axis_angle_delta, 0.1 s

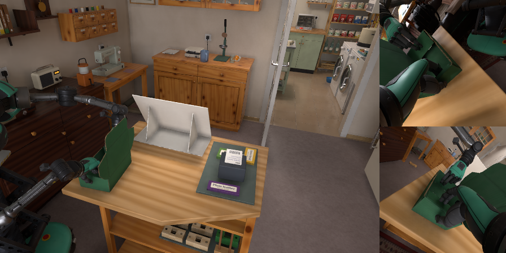R 506 -84 62, 17 25 -95, 29 91 29, 39, tips 15 21 124, 23 75 125, 6 75 126, -10 40 66, -21 39 60. L 571 110 39, 15 8 -98, 45 88 14, 4, tips 15 -44 123, 24 -65 125, 6 -62 123, -10 -44 56, -22 -42 51. Base. Camera 801 -950 791, 11 86 -49, 99 -11 3

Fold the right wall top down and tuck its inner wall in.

right position: 0.0 -0.5 -0.3; rotation: -0.93 0.34 0.14 3.6; gripper: 3.4; thumb: 0.0 0.4 0.0; index: 0.0 -0.1 0.0; middle: -0.1 -0.1 0.0; ring: 0.0 0.0 0.0; little: 0.0 0.0 0.0
left position: 0.0 0.2 -0.8; rotation: 0.51 0.85 0.09 0.6; gripper: 0.0; thumb: 0.1 -2.2 -1.0; index: -0.1 0.9 -0.2; middle: -0.1 0.9 -0.4; ring: 0.0 0.0 0.1; little: 0.0 0.0 0.0
base: 0.0 0.0 0.0
